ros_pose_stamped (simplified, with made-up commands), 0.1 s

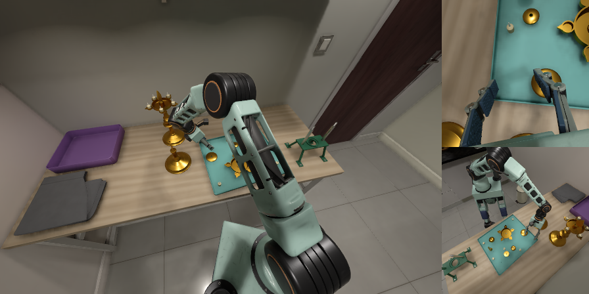R 516 346 846, 33 -29 -90, -67 -74 -1, 75. Base. Camera -6 151 1503, 61 13 -78, 21 -98 0
pose: {position: {x: 0.5163, y: 0.3457, z: 0.8457}, orientation: {x: 0.909, y: -0.350, z: 0.214, w: 0.079}}
gripper: {position: 0.0752}
base: {forward: 0.0000, left: 0.0000, turn_left: 0.000}

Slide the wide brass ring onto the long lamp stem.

pose: {position: {x: 0.5091, y: 0.3411, z: 0.8637}, orientation: {x: 0.906, y: -0.345, z: 0.232, w: 0.081}}
gripper: {position: 0.0802}
